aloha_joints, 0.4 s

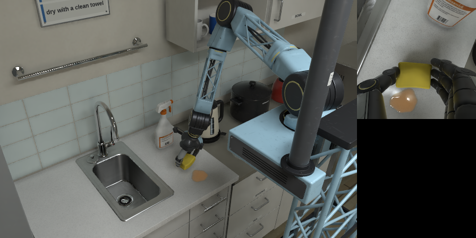R joints 17 73 23 120 30 -34 28, 604 62 964, 32 3 -95, 34 -94 8, 76, tips 0 -53 176, 30 43 178, 0 46 178, -30 47 178. Torso joints 904. Camera -418 879 2040, 67 -51 -55, -61 -80 0
[0.294, 1.272, 0.405, 2.087, 0.528, -0.585, 0.484, 0.50, 0.000, -0.053, 0.176, 0.030, 0.043, 0.178, 0.000, 0.046, 0.178, -0.030, 0.047, 0.178, 0.904]

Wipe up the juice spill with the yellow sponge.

[0.297, 1.273, 0.406, 2.093, 0.526, -0.589, 0.485, 0.41, 0.000, -0.052, 0.176, 0.030, 0.042, 0.178, 0.000, 0.044, 0.178, -0.030, 0.044, 0.178, 0.904]
